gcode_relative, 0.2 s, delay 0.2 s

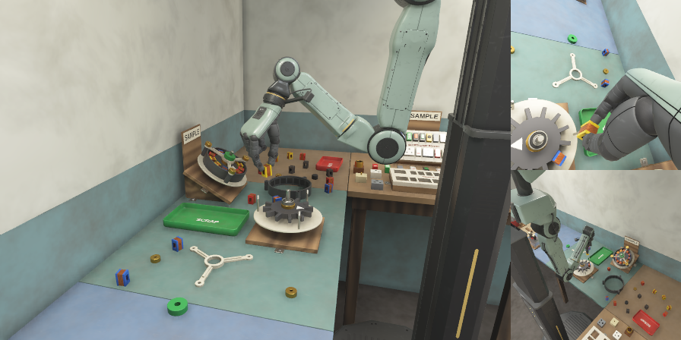R 436 93 208, -10 -14 -99, 62 77 -17, 7, tips 20 38 149, 21 75 150, 9 54 76, -13 51 67. Base. Camera 204 1029 512, 26 -91 -32, -96 -27 0

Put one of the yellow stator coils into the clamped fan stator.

G91 G1 X-14.2 Y29.0 Z-10.8 A0.2 B-0.2 C7.3 S0.0
